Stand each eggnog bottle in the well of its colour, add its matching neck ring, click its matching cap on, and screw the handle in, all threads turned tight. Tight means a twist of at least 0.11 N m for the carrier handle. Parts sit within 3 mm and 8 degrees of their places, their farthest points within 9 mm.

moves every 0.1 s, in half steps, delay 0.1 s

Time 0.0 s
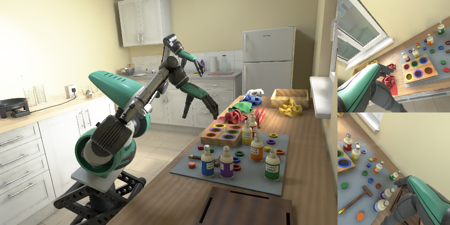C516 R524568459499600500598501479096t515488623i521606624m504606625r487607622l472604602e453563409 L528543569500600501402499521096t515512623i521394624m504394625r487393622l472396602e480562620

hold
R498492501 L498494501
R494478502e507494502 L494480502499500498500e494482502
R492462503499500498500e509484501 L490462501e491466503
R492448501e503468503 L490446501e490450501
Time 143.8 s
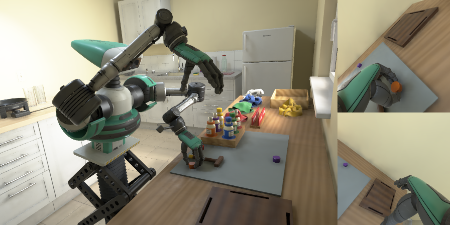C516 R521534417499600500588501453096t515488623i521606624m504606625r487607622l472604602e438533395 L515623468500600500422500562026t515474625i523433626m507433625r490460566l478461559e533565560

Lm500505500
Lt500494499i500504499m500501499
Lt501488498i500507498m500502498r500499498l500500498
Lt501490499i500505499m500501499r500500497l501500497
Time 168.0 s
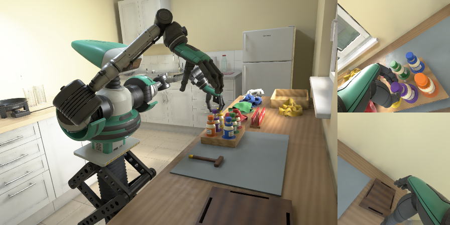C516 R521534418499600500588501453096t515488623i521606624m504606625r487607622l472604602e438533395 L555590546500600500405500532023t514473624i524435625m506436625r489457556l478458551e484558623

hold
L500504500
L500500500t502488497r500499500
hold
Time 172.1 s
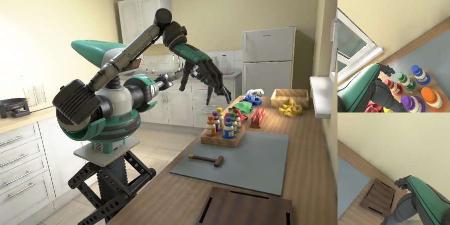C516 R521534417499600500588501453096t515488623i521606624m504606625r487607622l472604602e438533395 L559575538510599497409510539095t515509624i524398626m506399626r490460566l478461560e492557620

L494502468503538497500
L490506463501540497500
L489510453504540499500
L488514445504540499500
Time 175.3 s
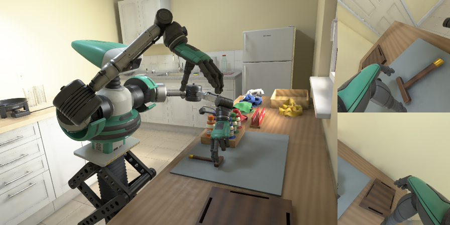C516 R521534417499600500588501453096t515488623i521606624m504606625r487607622l472604602e438533395 L545616472510599494549500587094t515508624i524399626m506399626r490460566l478461560e530569574

hold
Lm500501500
Lt500501500i497499500m499514499
Lt500502500i494497499m499542484
Lt500504499i493496498m500553460
Li494496498m501539454
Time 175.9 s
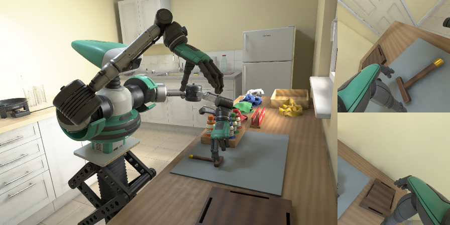C516 R521534417499600500588501453096t515488623i521606624m504606625r487607622l472604602e438533395 L545616472510599494549500587081t515509624i519397625m505429618r490460566l478461560e530569574

Li497498499m501516466
hold
Lm500501495
hold
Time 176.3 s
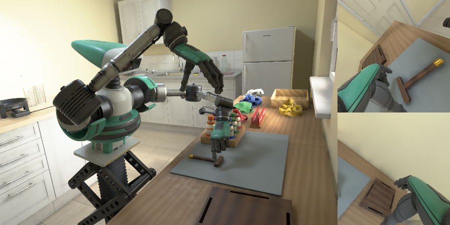C516 R521534417499600500588501453096t515488623i521606624m504606625r487607622l472604602e438533395 L545616472510599494549500587072t515512623i515394624m506457575r490460566l478461560e530569574

L498506501t500496501i500504501
L496520501t500491502m500500499r500500499
L496530501t500496501i500501500r500500499
L499534503i500501500r501500500
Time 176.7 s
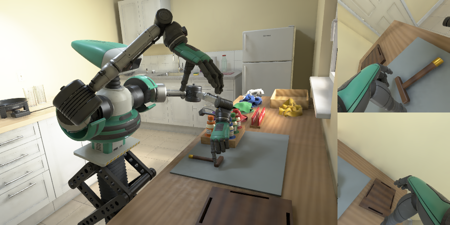C516 R521534417499600500588501453096t515488623i521606624m504606625r487607622l472604602e438533395 L544620472510599494549500587063t515506625i515398625m506457574r490460566l478461560e530570574

L500526500r500500501
Lt500501500m500500501
hold
hold
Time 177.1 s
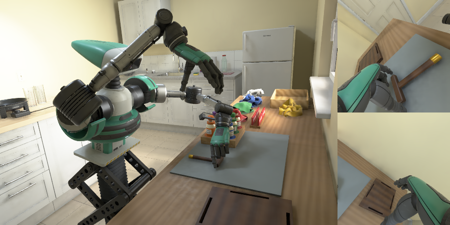C516 R521534417499600500588501453096t515488623i521606624m504606625r487607622l472604602e438533395 L544623472510599494549500587065t515508624i515399625m506457575r490460566l479461560e530572574

hold
Lt500495500i499508501
Lt500489500i499514501
Lt500489500
Lt500491500i500504500
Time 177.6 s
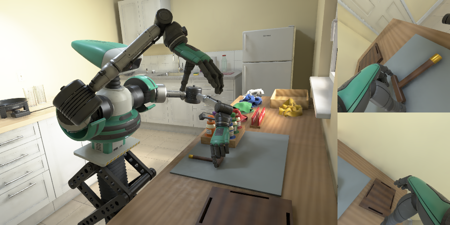C516 R521534417499600500588501453096t515488623i521606624m504606625r487607622l472604602e438533395 L544623472510599494549500587053t515500624i514409625m506457575r490460566l479461560e530572574

Lt500499500m500500499r500500499l500500499
Lt500499501m500500497r500500497l500499498
L497488503t500500501i501504501
L493468504t500496500i501505500m500500497r500500497l501499498
L489448506t500495500m500500497r500499498l501500498
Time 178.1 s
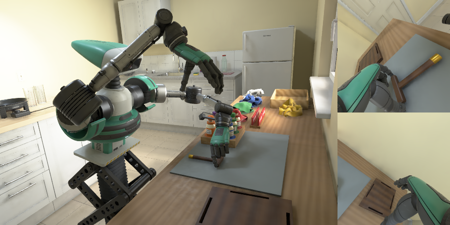C516 R521534417499600500588501453096t515488623i521606624m504606625r487607622l472604602e438533395 L544621472510599494549500587053t515501625i515409626m506456572r490460564l478460558e530571575

L484434508r500499498e501470510
L478428511503500503500
L475426514506500511500
L471426516510500518500
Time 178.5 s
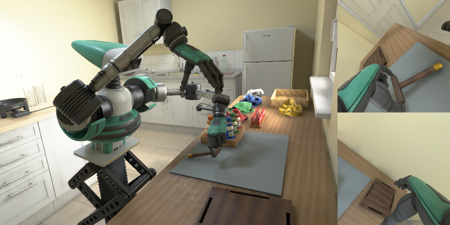C516 R521534417499600500588501453096t515488623i521606624m504606625r487607622l472604602e438533395 L541609474509599495549500587053t515500624i515409625m506456569r490459562l479460556e530565576

L466428519513500521500
L466430518514502523500
L468432517515502527500
L475430513516500529500e506474479
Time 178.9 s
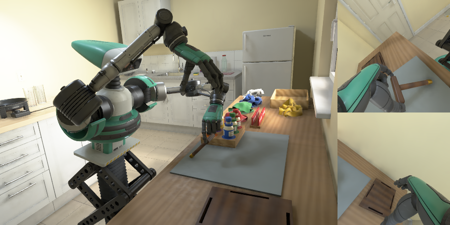C516 R521534418499600500588501453096t515488623i521606624m504606625r487607622l472604602e438533395 L533593478492600505550500587053t515500624i515409625m506456569r490459562l479460556e531561574

L480430511516500529500e506472475
L486436509514500525500
L489448506511500522500
L494464502509500516500
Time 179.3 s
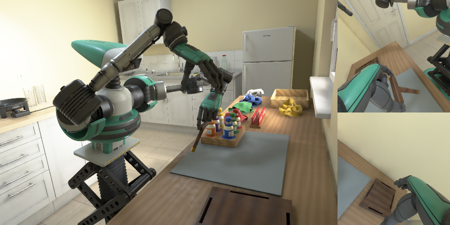C516 R521534417499600500588501453096t515488623i521606624m504606625r487607622l472604602e438533395 L529580481475596514549500587053t515500624i515409625m506456569r490459562l479460556e532557570

L498482501
hold
hold
Lt501496501i499504501
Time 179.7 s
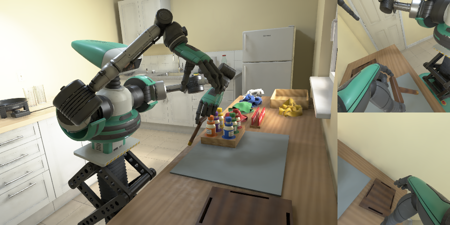C516 R521534417499600500588501453096t515488623i521606624m504606625r487607622l472604602e438533395 L529578481472594516549500587053t515500624i515409625m506456569r490459562l479460556e532556568

hold
hold
hold
L499500498
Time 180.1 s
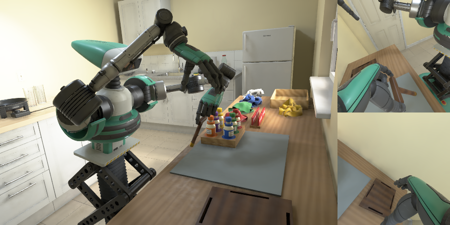C516 R521534417499600500588501453096t515488623i521606624m504606625r487607622l472604602e438533395 L529578481472595516549500587053t515500625i514409626m506456569r490459562l479460556e532556568

hold
hold
hold
Lt500491500i501509500
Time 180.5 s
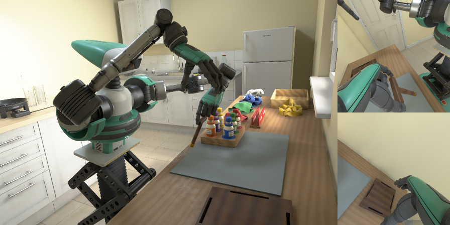C516 R521534417499600500588501453096t515488623i521606624m504606625r487607622l472604602e438533395 L529578480472595516549500587053t516500625i514409626m506456569r490459562l479460556e532556568

Lt500485500i501515500m500500498r500500498l500499498
Lt501481500i502519500m501500497r500500497
Lt501481500l500499498
L499486503t501481500m500500497r500499497l500499498
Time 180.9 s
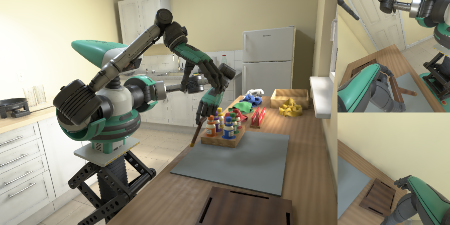C516 R521534417499600500588501453096t515488623i521606624m504606625r487607622l472604602e438533395 L529578480472595516549500587051t516499624i515410625m506456567r490459560l479460554e532556568

L499464503t500481500m500500497l500499498
L503436509r500499498l500499498
L511412522e497464497
L523408543497500497500m500499499r499499498l500500499e494462513
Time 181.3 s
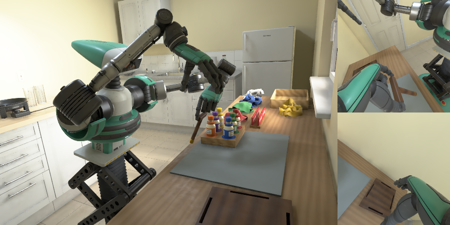C516 R521534417499600500588501453096t515488623i521606624m504606625r487607622l472604602e438533395 L530567482472595516549500587051t515499624i515410626m507456564r490458557l478458552e532552567

L535420567492500488500e488470535
L545442586490500482500e484484554
L551460597489500480500e479488564
L554474600490500482500
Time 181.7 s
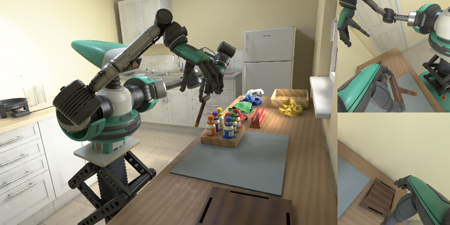C516 R521534418499600500588501453096t515488623i521606624m504606625r487607622l472604602e438533395 L539554498482598510549501587051t515499624i515410626m507455563r489457556l478458551e529548577

L554478600491500484500
L554480600492500484500
L556480600492500482500
L554480600489500480500
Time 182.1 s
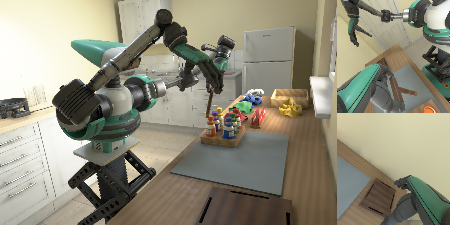C516 R521534417499600500588501453096t515488623i521606624m504606625r487607622l472604602e438533395 L549551515492600504549501587051t515499624i515410626m507455563r489457556l478458551e524549588

L552486601489500480500
L550506595492498482500
L546536584493498485500
L535570560497500491500
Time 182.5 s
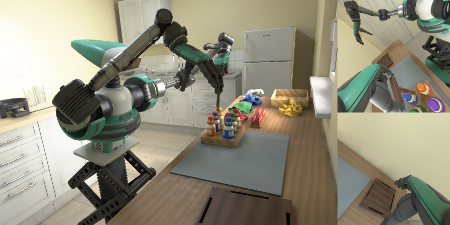C516 R521534418499600500588501453096t515488623i521606624m504606625r487607622l472604602e438533395 L561552536506600496548501588051t515499624i515410626m507455563r489457556l478458551e519551597

L520596535e467524547
L508598512499500498500
L501580504
L499550498
